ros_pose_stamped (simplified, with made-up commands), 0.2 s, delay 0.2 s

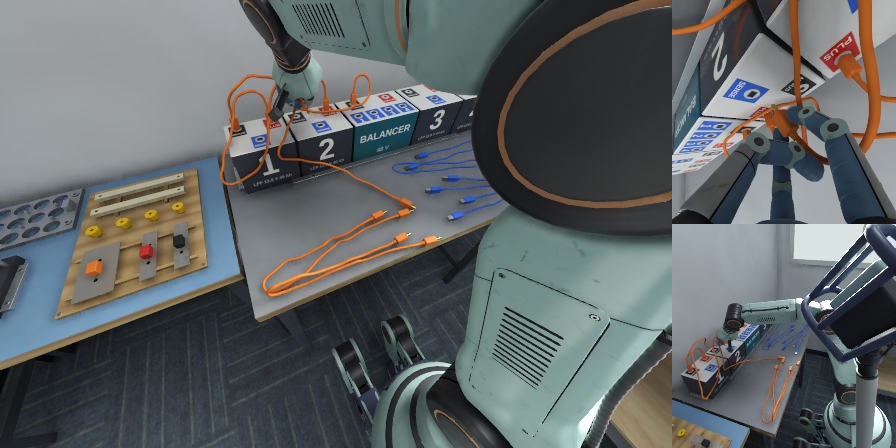R 616 26 194, 59 -24 -77, 81 26 53, 21, tips 0 29 102, 15 3 149, -12 3 148. Base. Camera 87 180 448, 54 -24 -81, -41 -91 0
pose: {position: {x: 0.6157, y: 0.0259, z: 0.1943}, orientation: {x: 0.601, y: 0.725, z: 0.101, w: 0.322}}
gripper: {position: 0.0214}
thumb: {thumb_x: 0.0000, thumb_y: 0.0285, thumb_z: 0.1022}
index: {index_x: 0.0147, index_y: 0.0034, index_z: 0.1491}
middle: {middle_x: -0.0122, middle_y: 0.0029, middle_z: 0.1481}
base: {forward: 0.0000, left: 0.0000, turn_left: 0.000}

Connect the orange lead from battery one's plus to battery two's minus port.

pose: {position: {x: 0.6693, y: 0.0322, z: 0.1809}, orientation: {x: 0.649, y: 0.678, z: 0.198, w: 0.282}}
gripper: {position: 0.0069}
thumb: {thumb_x: 0.0000, thumb_y: 0.0286, thumb_z: 0.1022}
index: {index_x: -0.0033, index_y: 0.0013, index_z: 0.1411}
middle: {middle_x: 0.0024, middle_y: 0.0021, middle_z: 0.1419}
base: {forward: -0.0001, left: -0.0001, turn_left: 0.000}
